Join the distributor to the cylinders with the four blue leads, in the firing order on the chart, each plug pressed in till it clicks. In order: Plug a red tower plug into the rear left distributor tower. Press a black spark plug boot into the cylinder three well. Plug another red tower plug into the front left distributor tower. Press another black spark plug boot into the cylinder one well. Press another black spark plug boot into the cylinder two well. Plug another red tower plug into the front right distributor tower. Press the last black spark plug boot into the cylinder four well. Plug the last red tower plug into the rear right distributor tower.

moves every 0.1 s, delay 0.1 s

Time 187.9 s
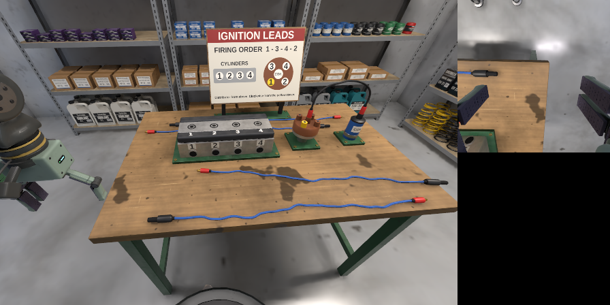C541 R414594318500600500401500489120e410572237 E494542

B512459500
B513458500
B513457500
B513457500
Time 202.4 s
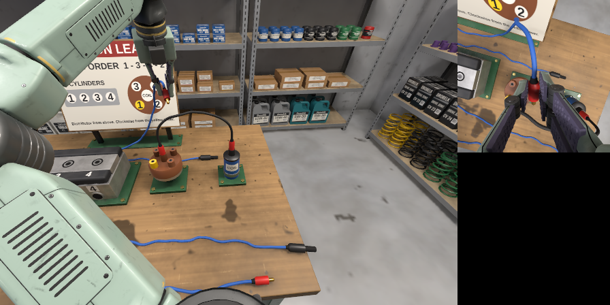C541 R454559387491596527595500532015e433538295 E494542

R478501485513520502500
R482505485514520501500
R485508483515519500500
R488512481517517499500e474540455
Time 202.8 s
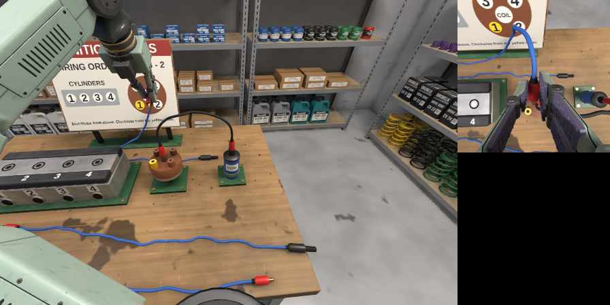C541 R445560380500588548600500501015e420547278 E494542

R491516478518515498500e477548451
R493522475520513497500e481560449
R495525475521511495500
R494524481519511495500
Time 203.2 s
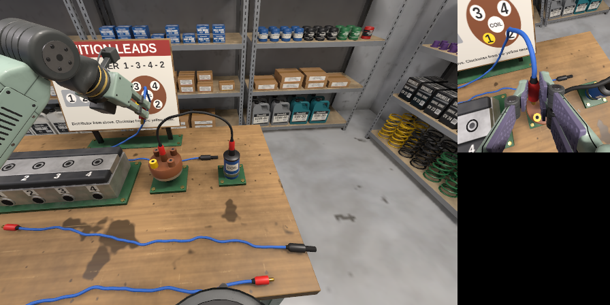C541 R441568370514570570598500480015e409568257 E494542

R492521487517512495500
R491518492514512495500
R491516494512511495500
R491515497510511495500
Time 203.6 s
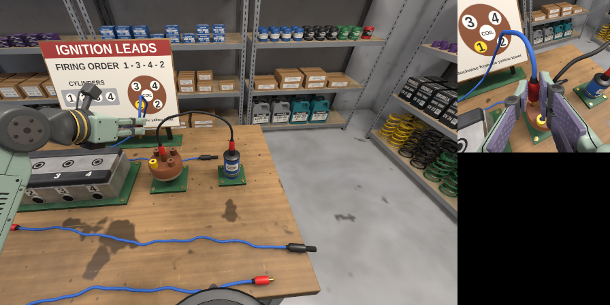C541 R437576364532550581593500463015e410598244 E494542

R491515499510512495500
R492516502510513495500
R494516505510513494500
R499518511509513494500
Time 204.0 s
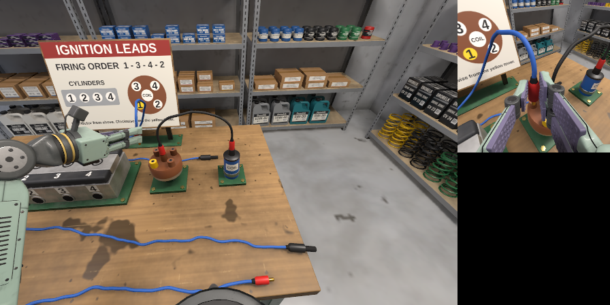C541 R434583364550534580585500447015e415617245 E494542

R504520517509512494500
R508517518506508495500
R510511516503504498500
R507505509
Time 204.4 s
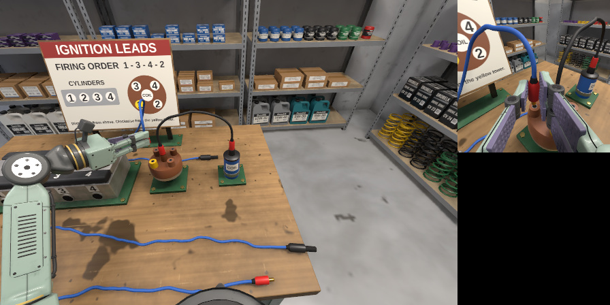C541 R436590371564521574576500435015e421627254 E494542

hold
hold
hold
R503505501
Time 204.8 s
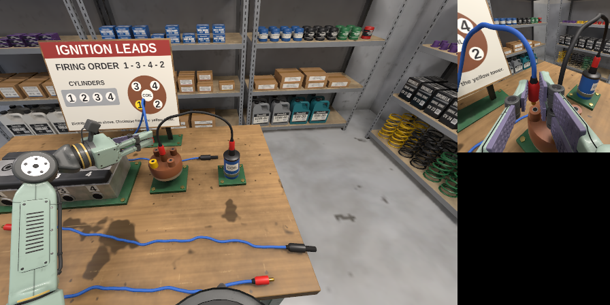C541 R437591373564521574575500434015e421628255 E494542

R505509502499500500500
R503509502
R501508501
R500507500
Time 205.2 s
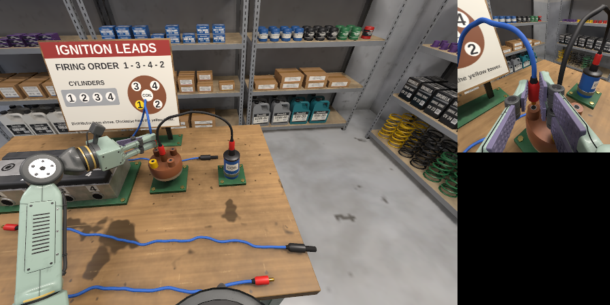C541 R438595373564521574575500434015e422630255 E494542

R500506500
R500507500
R500507500
R500505500
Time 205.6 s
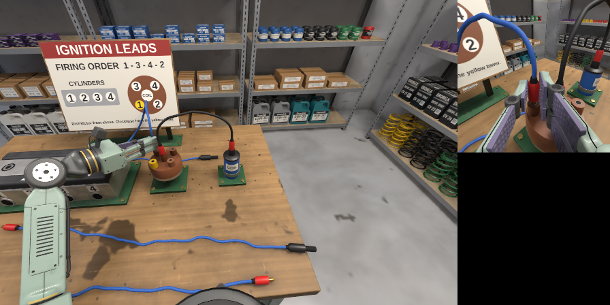C541 R438597373564521574575500434015e423632255 E494542

hold
hold
R500506500
R501510500498500501500
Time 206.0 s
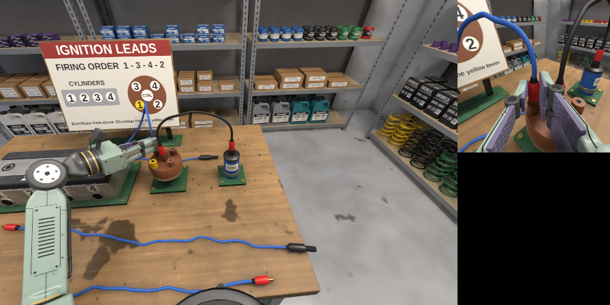C541 R438598373564520574575500434015e423632255 E494542

R501511501
R501513501497501502500
hold
hold
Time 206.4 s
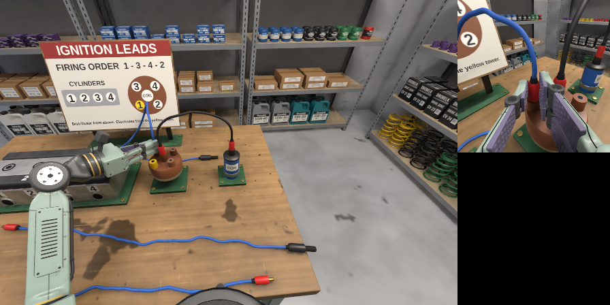C541 R438600373564521574575500434015e424633255 E494542

R501505500499501500500
R500501500
R501499500499500500500
R501498500
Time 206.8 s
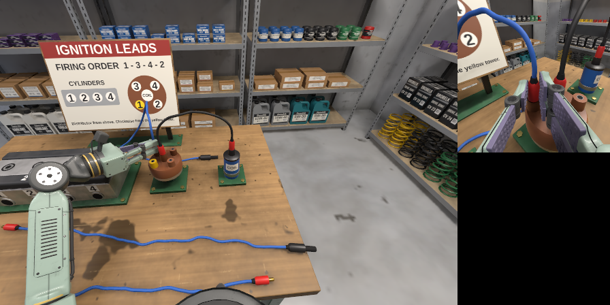C541 R438600373565521573575500434015e424633255 E494542

R501497500
hold
hold
R500499500
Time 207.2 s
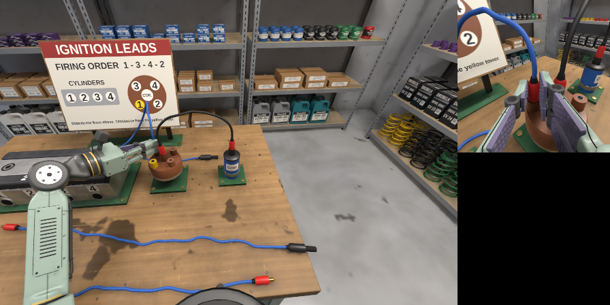C541 R439600373564522574575499434015e424633254 E494542

R500500500501501499510
R500500500501500499509
R500501500500500500500
hold
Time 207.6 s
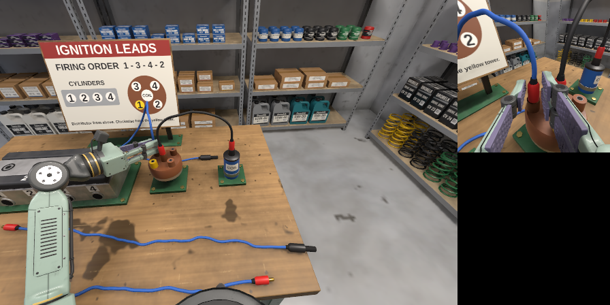C541 R438600373564521574575499434025e424633255 E494542

R499500498
R493498492
R488496485500500501515
R490493480497502503500
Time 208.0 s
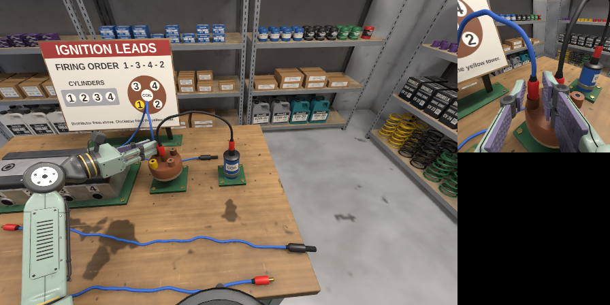C541 R436599371565521573575500434024e424633254 E494542

R497491479493503506500
R504490487491504508500
R509491496492505508500
R507495501495504505500
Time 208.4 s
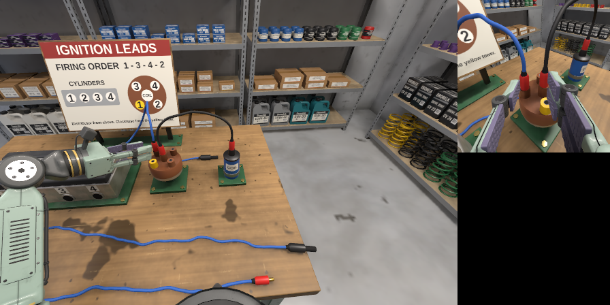C541 R436595364565534568572500431040e420626250 E494542

hold
R500500500
hold
hold
B500501500
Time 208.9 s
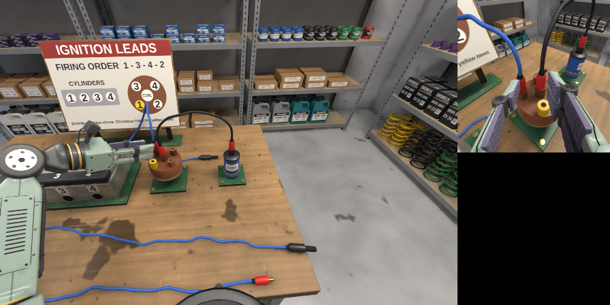C541 R437595364566538565570500429040e417621252 E494542

B500503500
B500505500
B500508500
B500510500
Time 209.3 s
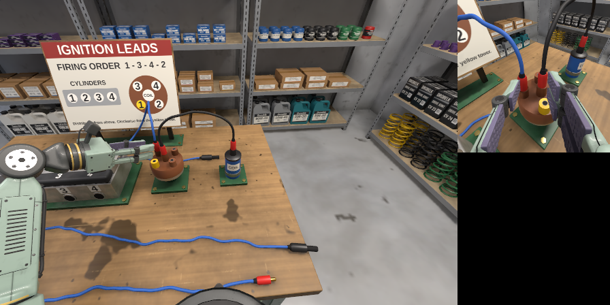C541 R437595364566538565570500429040e418621252 E494542

B500512500
B501514500
B501516500
B500519500
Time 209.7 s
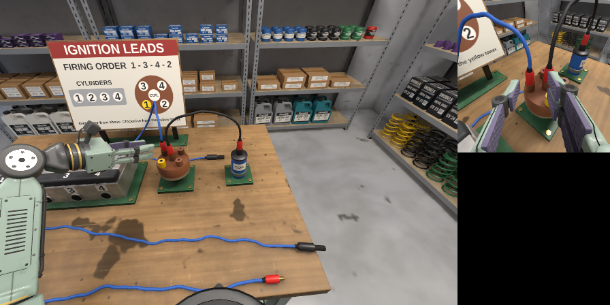C541 R437595364566538565570500429040e418622252 E494542

B500521500
B500523500
B501524500
B501526500
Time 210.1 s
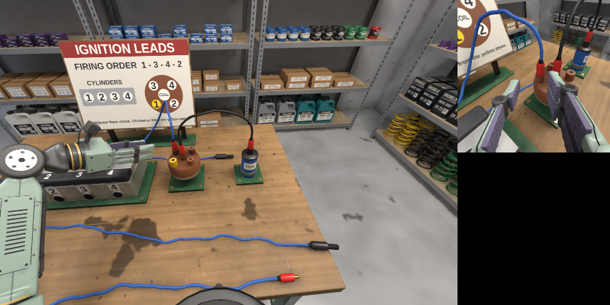C541 R437595364566538565570500429040e419621252 E494542

B501528500
B500530499
B500531499
B501533500
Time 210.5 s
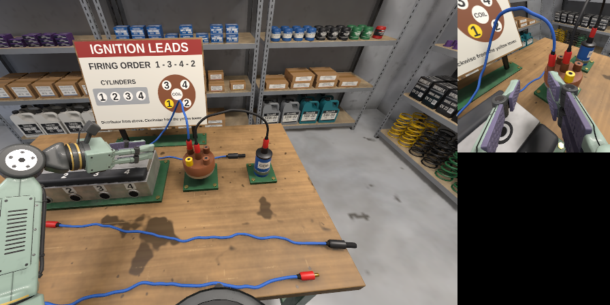C541 R437595364566538565570500429040e419621252 E494542

B501534500
B501536500
B501538500
B501539500
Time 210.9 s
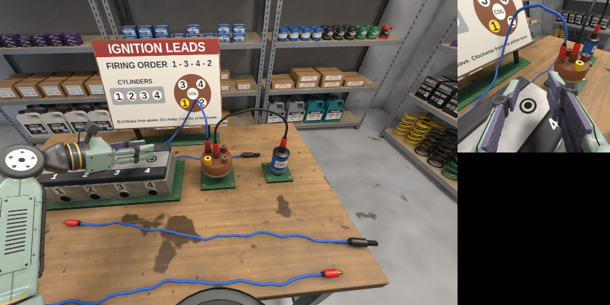C541 R437595364566538565570500429040e419622252 E494542

B501540500
B501542500
B500542500
B500543500
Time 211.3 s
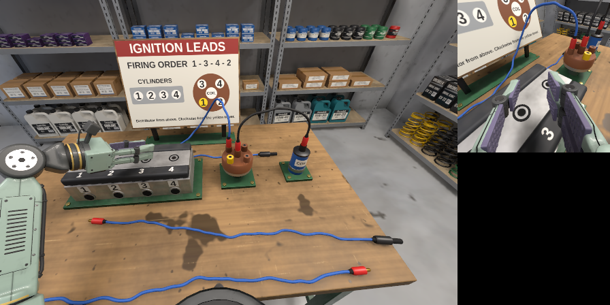C541 R437595364566538565570500429040e420622252 E494542

B501544500
B501544499
B501544499
B501546500
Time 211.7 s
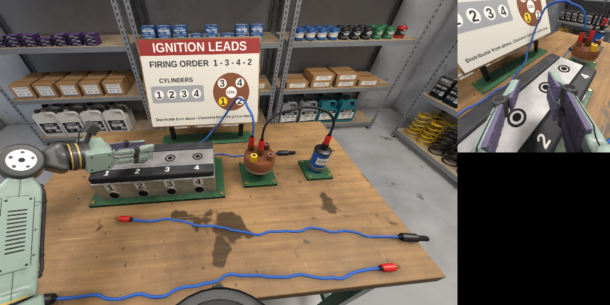C541 R437595364566538565570500429040e420621252 E494542

B501546500
B501546500
B501545500
B501546500
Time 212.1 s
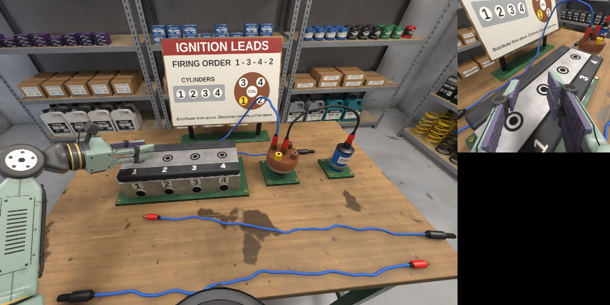C541 R437595364566538565570500429040e420621252 E494542

B501546500
B501546500
B501546499
B501545499
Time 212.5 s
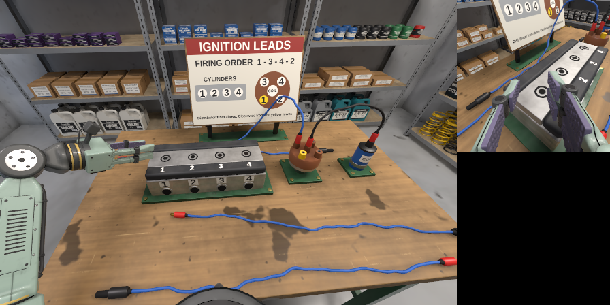C541 R437595364566538565570500429040e420622252 E494542

B501544500
B501544500
B501543500
B501542500
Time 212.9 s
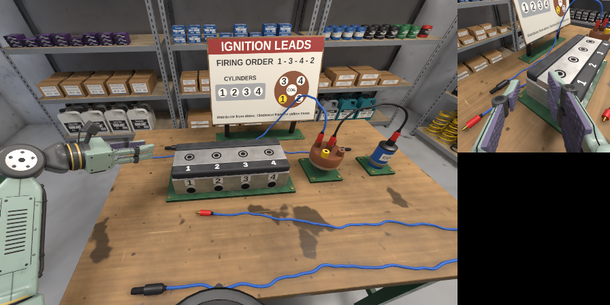C541 R437595364566538565570500429040e420622252 E494542

B501540500
B501540500
B501540500
B500537500
